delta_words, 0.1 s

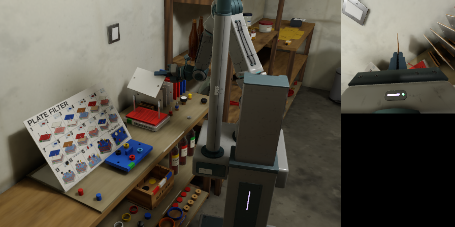R -67 578 1467, -93 18 33, 35 71 61, 3. Base. Camera 833, 0 48 88, 100 0 0

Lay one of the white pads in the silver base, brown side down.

R right 3 down 17 near 11 tipnear 9 ccw 1 tipleft 5 close 3 B500500500
